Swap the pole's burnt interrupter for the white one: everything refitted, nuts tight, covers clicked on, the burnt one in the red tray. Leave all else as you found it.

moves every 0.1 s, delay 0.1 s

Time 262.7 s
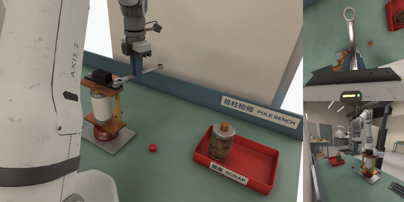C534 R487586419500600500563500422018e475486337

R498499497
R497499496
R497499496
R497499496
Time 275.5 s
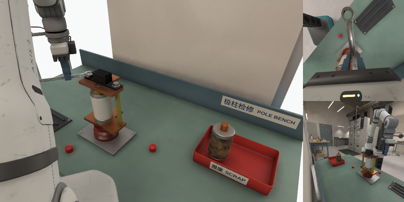C534 R427585414500600499474502597018e450486335

R499500519502521500500
R501500519502521500500
R502500519502522500500
R503500519502522500500
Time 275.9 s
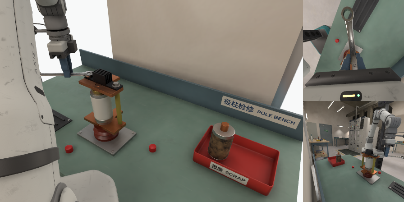C534 R426585419500600498502502600018e449489339

R505500519502522500500
R506500519502522500500
R507500519502522499500
R509500519502522499500
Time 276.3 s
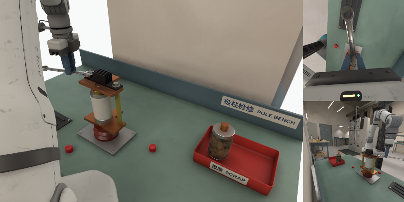C534 R427585425500600498530502595018e449492343

R510500518502521499500
R511500518503521499500
R512500517503522499500
R514500517502522499500
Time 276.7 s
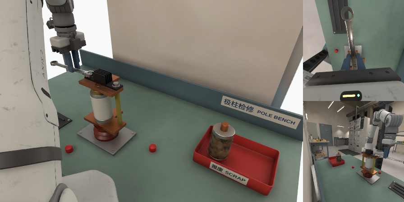C534 R429585429499600498555502583018e450495346

R515500516502522499500
R516499515502522499500
R517499514502522498500
R518499513502522498500
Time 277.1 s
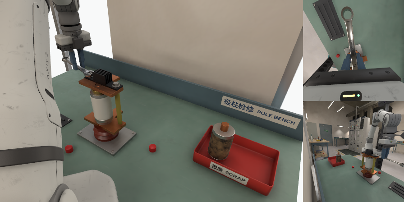C534 R432585434499600498576502565018e451498349

R520499512502522498500
R521499511502522498500
R521499509502521498500
R517499507502515498500
